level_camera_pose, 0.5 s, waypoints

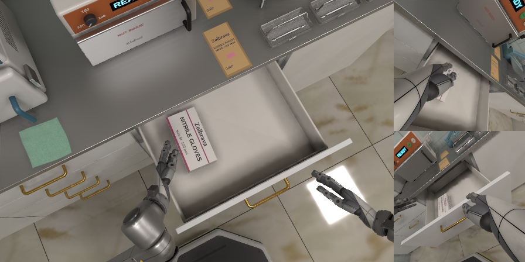R 327 972 -1, -86 45 -24, -4 41 91, 40, tips 30 104 101, 29 155 104, 5 166 110, -19 156 105. L -8 942 127, 86 30 42, 51 -59 -62, 40, tips 30 -104 101, 29 -155 105, 5 -165 110, -18 -153 110. Camera 1884, 0 97 22, 100 0 0
R582743250414545476496541591040t500500500i500500500m500500500r500500500 L498735282586530542551441438040t500500500i500500500m500500500r500500500

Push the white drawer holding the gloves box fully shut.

R585760253417548470498550587040t500499501i499500501m500499501 L500724274586534539552451430040r500497496
